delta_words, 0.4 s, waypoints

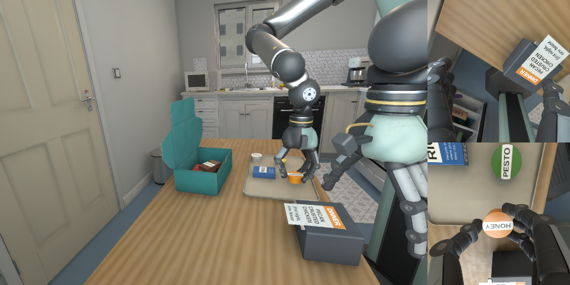R 232 288 543, 0 100 0, 99 0 -16, 43, tips 0 -32 146, 23 14 148, 0 29 147, -23 18 146. L 232 202 266, 0 100 0, -33 0 95, 126, tips 0 76 145, 23 -74 147, 0 -74 147, -23 -74 147. Base. Camera 359, -1 32 95, 100 4 0

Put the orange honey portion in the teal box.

R left 6 up 2 away 2 cw 2 close 2t500501500i500493499m500499500r500500500 L right 0 B500500500
